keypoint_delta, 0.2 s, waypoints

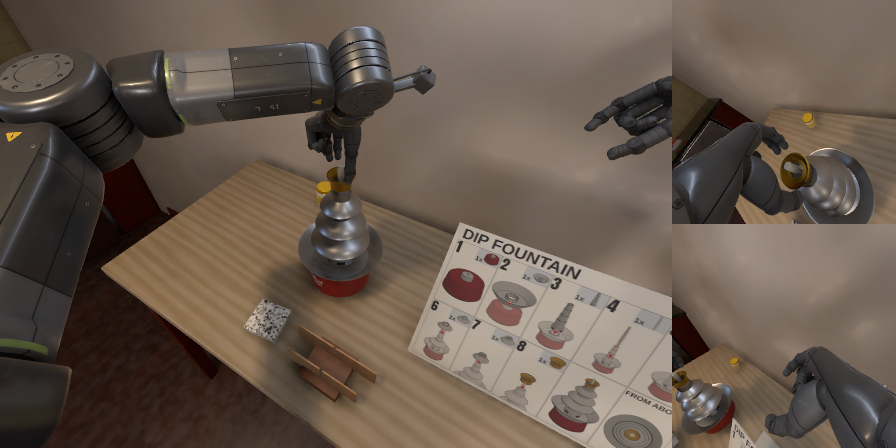R 387 218 397, -65 75 12, 18 0 98, 40, tips 15 8 124, 15 84 125, 6 44 74, -10 40 66, -21 39 60. L 8 319 476, 1 100 0, 34 0 -94, 62, tips 15 -8 124, 23 -85 125, 6 -85 125, -10 -40 66, -21 -39 60. Base. Head 11 45. Camera 661, 0 70 71, 100 0 0

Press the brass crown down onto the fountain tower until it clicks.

R500500500501500500501500500t500501500i500500500m500500500r500500499l500500500 L501500500501501496498501504t500499500i500500500m500500500r500500500l500500500 B500500500
